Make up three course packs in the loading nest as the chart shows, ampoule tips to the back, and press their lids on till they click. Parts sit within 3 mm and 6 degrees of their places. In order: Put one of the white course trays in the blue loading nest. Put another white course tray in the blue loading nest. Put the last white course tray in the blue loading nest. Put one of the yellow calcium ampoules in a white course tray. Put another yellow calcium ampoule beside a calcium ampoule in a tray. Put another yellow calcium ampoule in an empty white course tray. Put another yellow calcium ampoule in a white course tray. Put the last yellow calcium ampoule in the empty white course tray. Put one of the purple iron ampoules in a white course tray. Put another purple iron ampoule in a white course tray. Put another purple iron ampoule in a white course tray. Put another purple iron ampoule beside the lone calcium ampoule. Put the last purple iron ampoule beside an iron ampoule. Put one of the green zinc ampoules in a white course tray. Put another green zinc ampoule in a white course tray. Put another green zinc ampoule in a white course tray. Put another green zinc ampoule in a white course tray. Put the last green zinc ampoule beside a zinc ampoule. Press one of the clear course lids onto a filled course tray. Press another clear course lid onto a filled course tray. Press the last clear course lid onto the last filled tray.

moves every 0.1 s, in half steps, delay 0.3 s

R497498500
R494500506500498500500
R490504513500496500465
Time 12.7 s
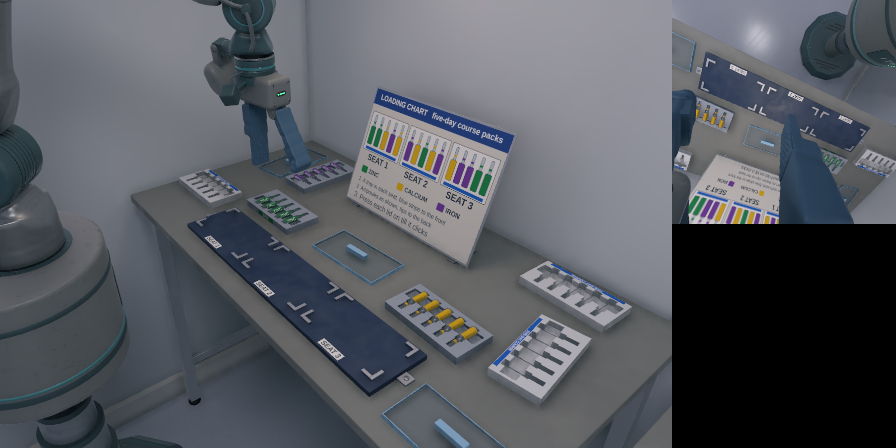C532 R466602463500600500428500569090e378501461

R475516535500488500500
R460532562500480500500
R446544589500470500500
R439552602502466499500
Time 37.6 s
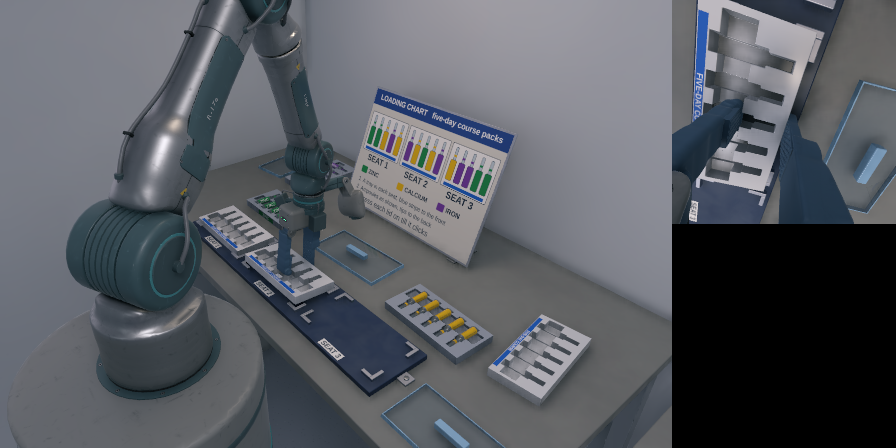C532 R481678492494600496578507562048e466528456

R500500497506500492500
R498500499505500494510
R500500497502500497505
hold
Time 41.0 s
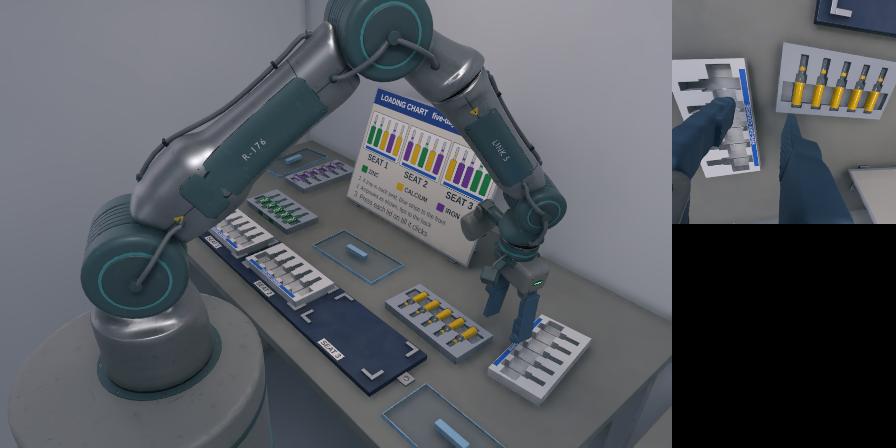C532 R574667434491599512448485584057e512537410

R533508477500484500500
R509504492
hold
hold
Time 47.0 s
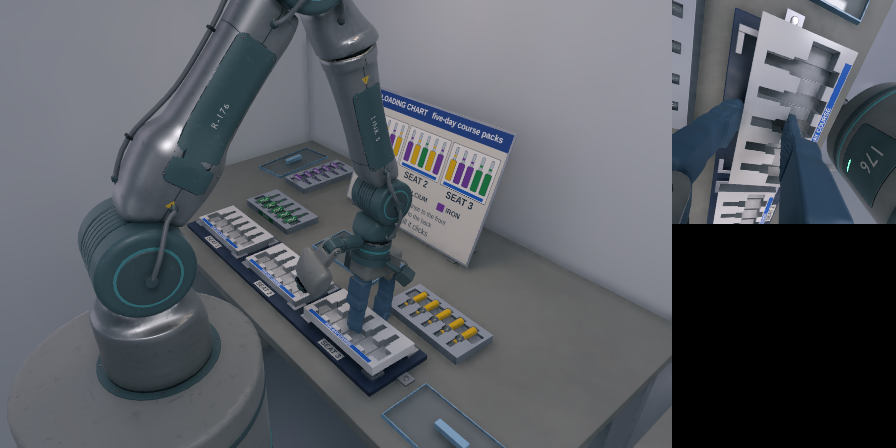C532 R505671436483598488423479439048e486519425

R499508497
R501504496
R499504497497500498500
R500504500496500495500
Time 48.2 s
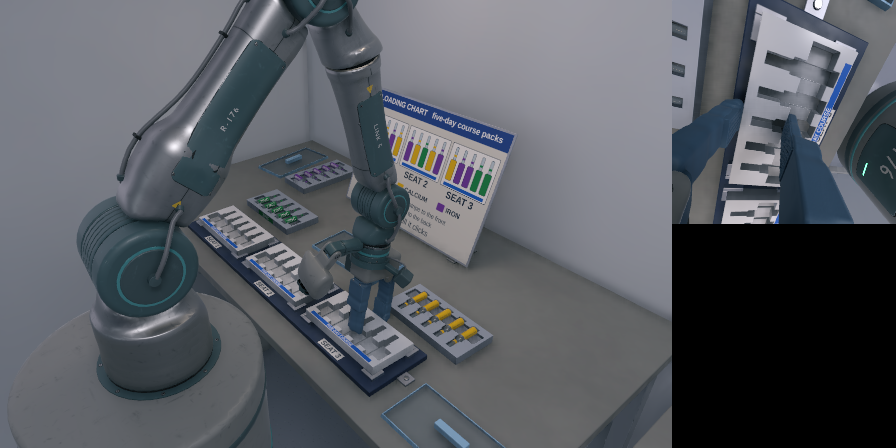C532 R506676439487598488423482439048e489522429

hold
hold
hold
hold
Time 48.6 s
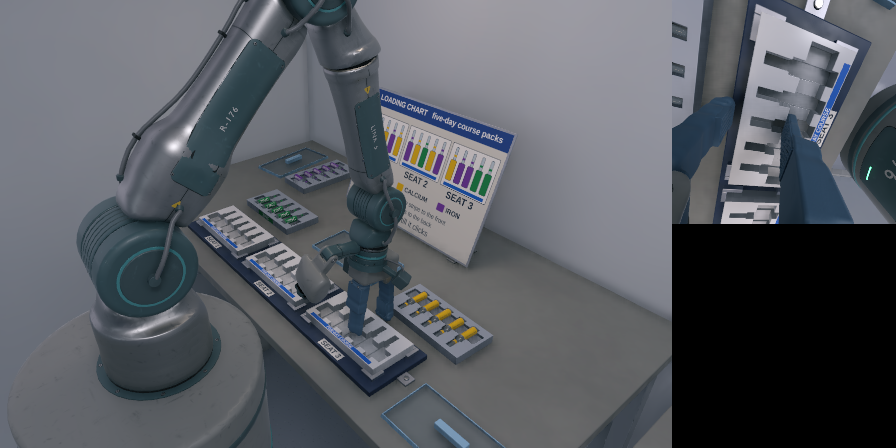C532 R506677439488599489422484439056e488522429

hold
R497492498
R495486497
R497480498
R498476499500498500500
R505466503498492499500
R513458509495480497460
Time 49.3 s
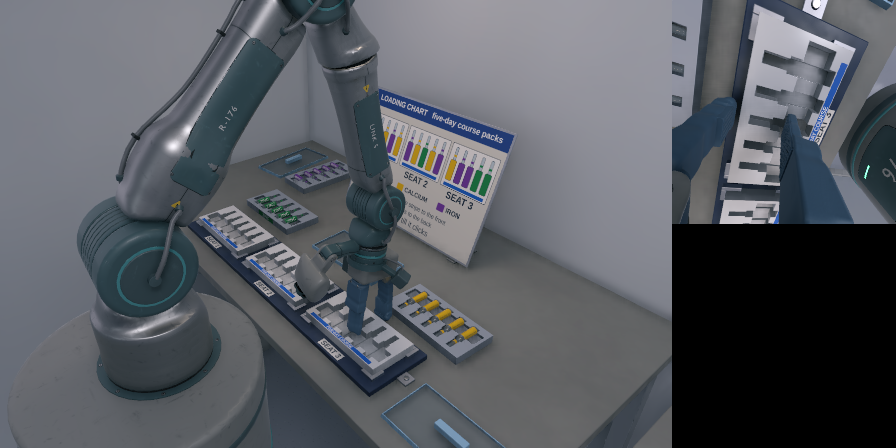C532 R506675438488599489422484439056e487521428

R532464521489458492460
R546480532482436488460
R562492542478420482479
R568496545478414477500
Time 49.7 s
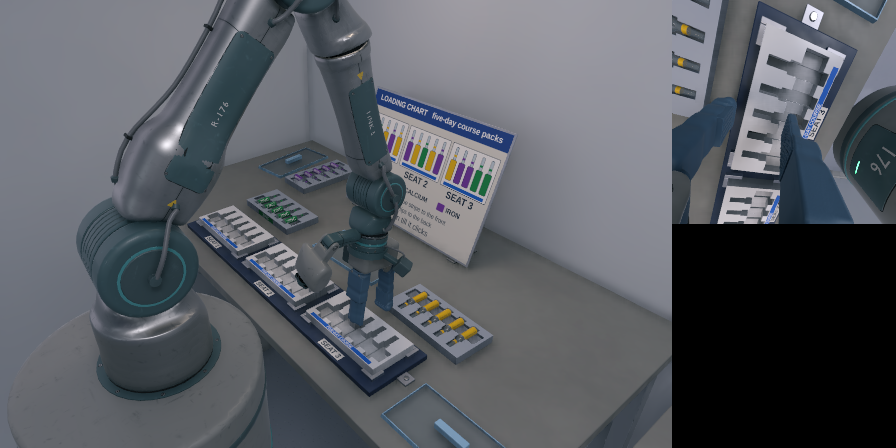C532 R507669439490599488426484434053e483518426

R570494546482410474500
R569494547486410471500
R566496546491418471500
R559496542496426474500
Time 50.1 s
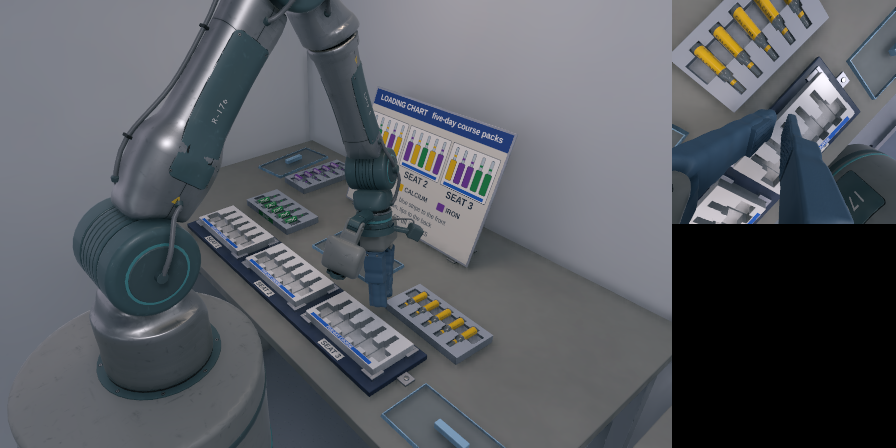C532 R519667447510596474466479408011e480520434

R552496539500432476500
R546500535502436478500
R542504534502442480500
R532506527503454484500
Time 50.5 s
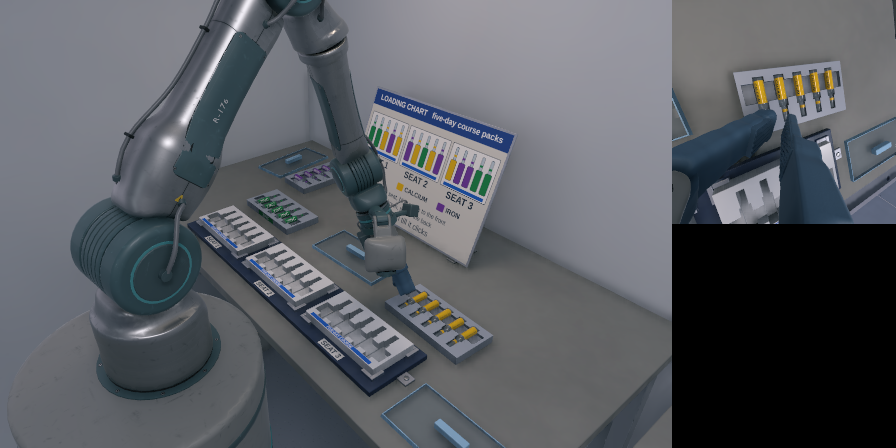C532 R534667457543589485523473407011e479522439

R521506519504468489500
R509504508503482495500
hold
hold
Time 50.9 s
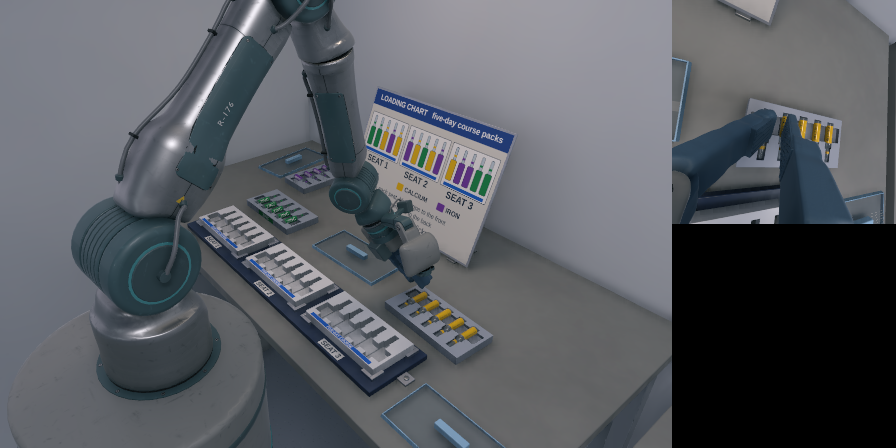C532 R542668464555583504552469420011e483524439

hold
hold
hold
hold
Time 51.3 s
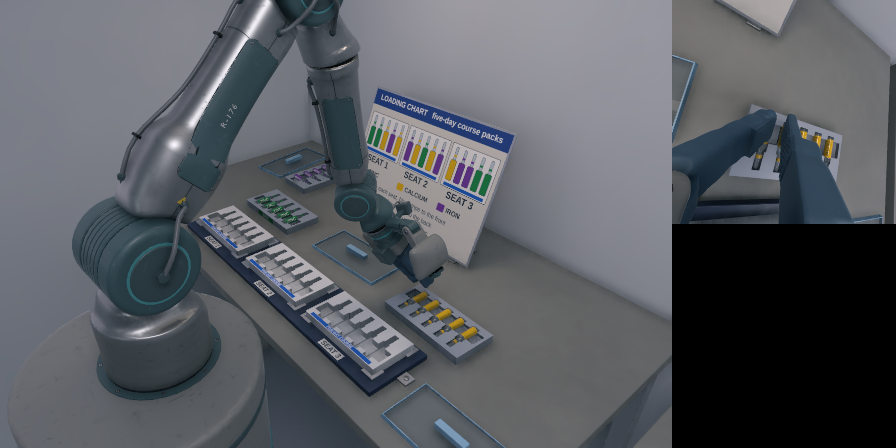C532 R542669464556583508556470423011e484525439

R500498497
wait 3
R493510497
R491522495
R493532497
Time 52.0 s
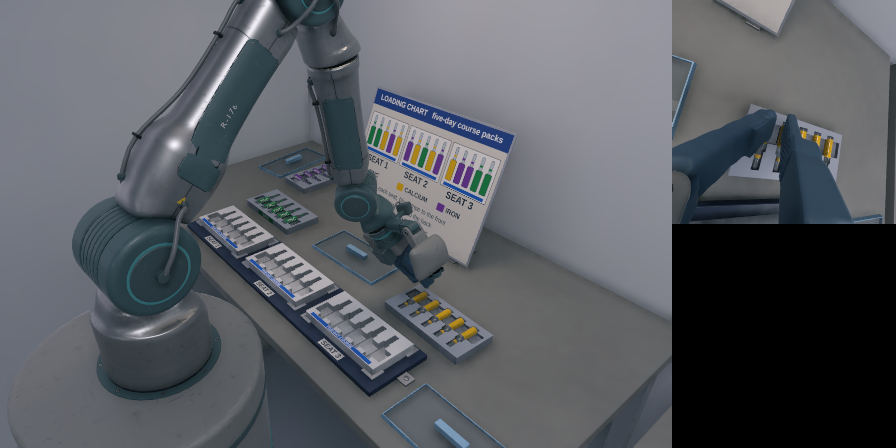C532 R543669464556583508556470423011e484525439

R497532497500500500500
R498528499
R498522499
R498514499
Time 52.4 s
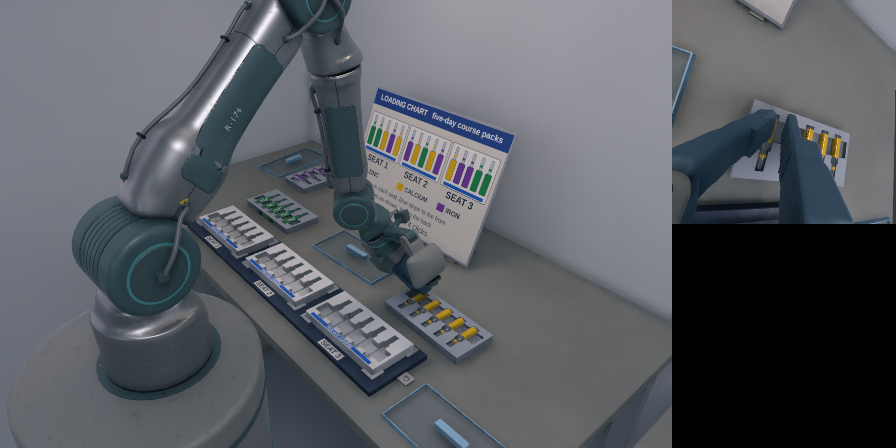C532 R541674464556583508556470423011e486527441

R497508497500500500497
R498502499
R498502499500500500495
hold
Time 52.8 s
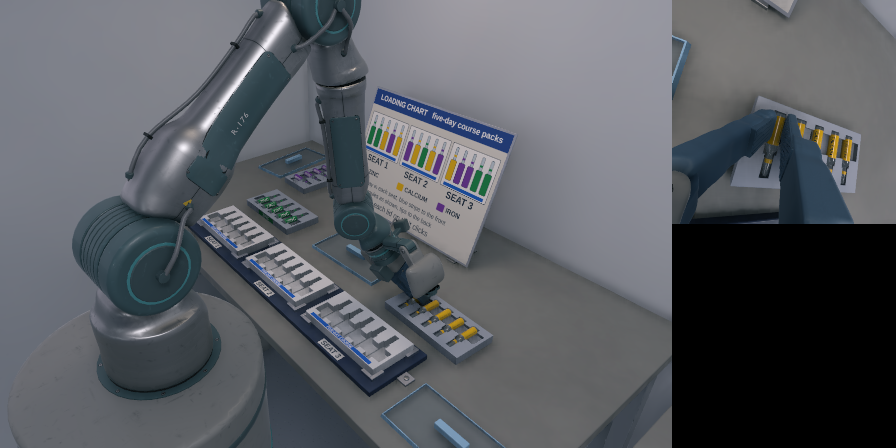C532 R541678464556583508556470423011e489532443

R498500499500500500504
R498494499
R497482498
R488460503502508501500
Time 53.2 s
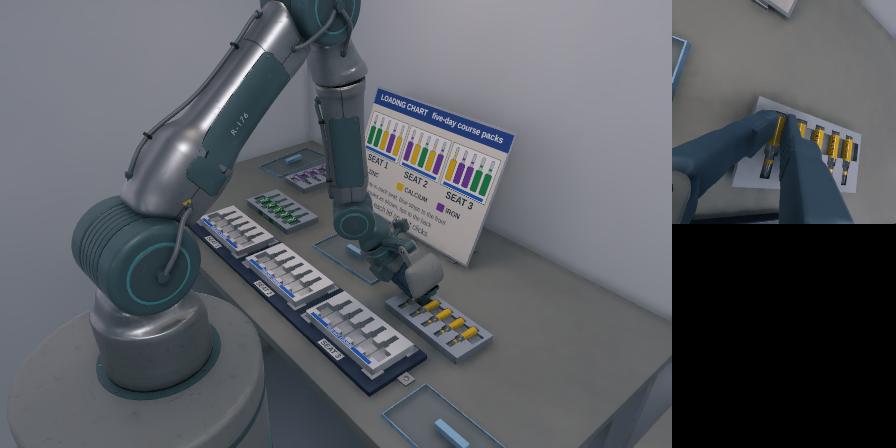C532 R541678464556583508556469423009e489532444

R473444509502520501500
R453448522500536500500
R436466528500548500500
R424482536501558503500
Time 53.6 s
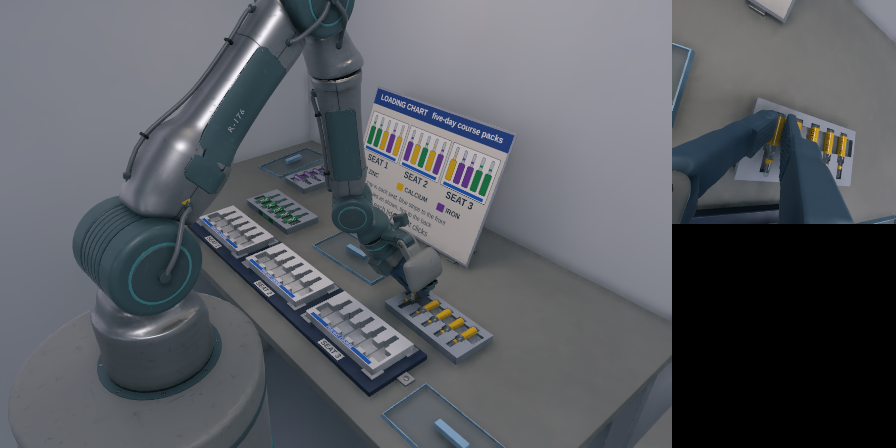C532 R539672465556583505551470419009e483527442

R414492541501566503500
R404498544501572503500
R393500548503578503500
R387502552504584504500
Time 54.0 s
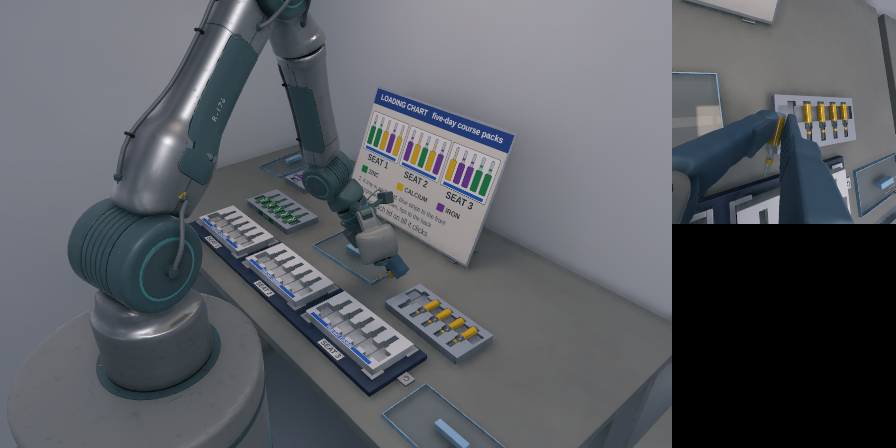C532 R528667471555583487522471407009e473525448

R383502556504588504500
R383502557503588504500
R384500556503588503500
R385500557504588503500
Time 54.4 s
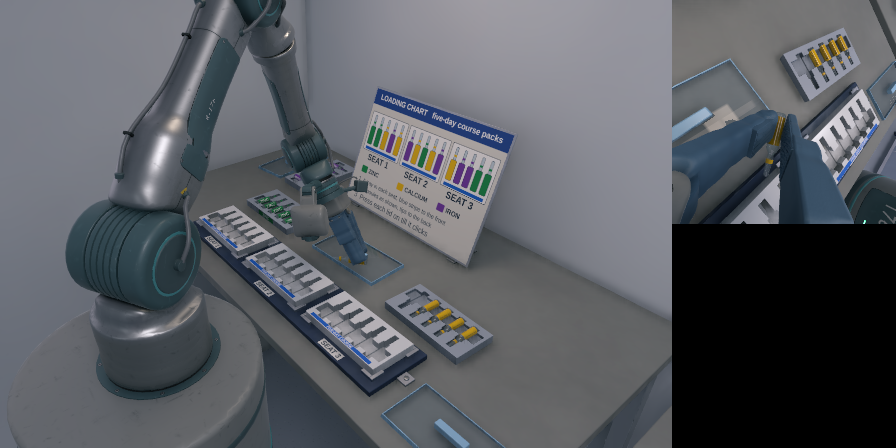C532 R504667483537583459462473411009e461532463

R387500560501588502500
R387500562501590501500
R388500561502590501500
R389498560502590501500
